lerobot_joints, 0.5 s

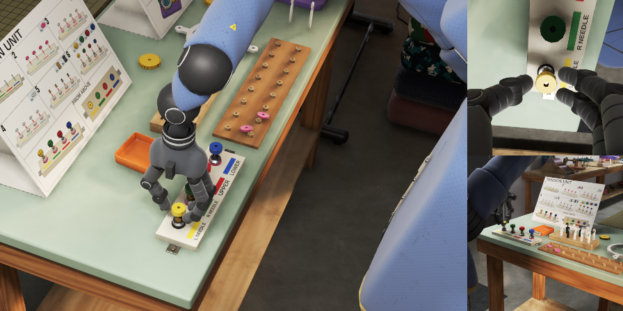R joints 127 -4 -109 110 -56 27 10, 537 239 933, 0 0 -100, -96 -28 0, 31, tips 0 -27 177, 15 26 178, -15 26 178. Torso joints 544. Base. Camera -86 1071 2071, 37 -62 -69, -82 -56 6
{"j1.pos": 127.1, "j2.pos": -4.1, "j3.pos": -109.4, "j4.pos": 110.3, "j5.pos": -56.3, "j6.pos": 27.1, "j7.pos": 10.1, "grip.pos": 20, "thumb_x.pos": 0.0, "thumb_y.pos": -27.1, "thumb_z.pos": 176.6, "index_x.pos": 15.2, "index_y.pos": 25.8, "index_z.pos": 177.9, "middle_x.pos": -15.2, "middle_y.pos": 26.3, "middle_z.pos": 177.7, "t1.pos": 544.4, "forward.pos": 0.0, "left.pos": 0.0, "turn_left.pos": 0.0}

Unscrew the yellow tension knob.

{"j1.pos": 122.3, "j2.pos": -2.8, "j3.pos": -104.6, "j4.pos": 109.6, "j5.pos": -63.9, "j6.pos": 25.1, "j7.pos": 62.4, "grip.pos": 21, "thumb_x.pos": 0.0, "thumb_y.pos": -27.0, "thumb_z.pos": 176.5, "index_x.pos": 15.2, "index_y.pos": 25.9, "index_z.pos": 177.8, "middle_x.pos": -15.2, "middle_y.pos": 26.4, "middle_z.pos": 177.7, "t1.pos": 543.8, "forward.pos": 0.1, "left.pos": -0.1, "turn_left.pos": 0.0}
